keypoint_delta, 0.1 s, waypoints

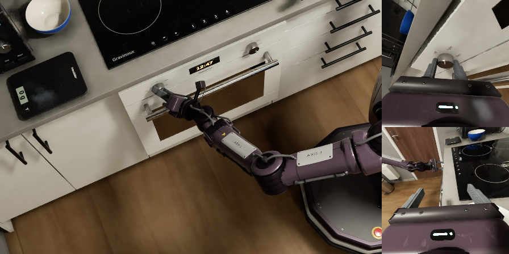R 177 1478 1077, -83 37 -43, -43 8 90, 110. L -254 1682 827, -72 29 63, 53 82 23, 40. Camera 2500, -8 92 38, 100 9 0

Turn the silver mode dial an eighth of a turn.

R500500501500501499500501499 L500500500513520507487480495
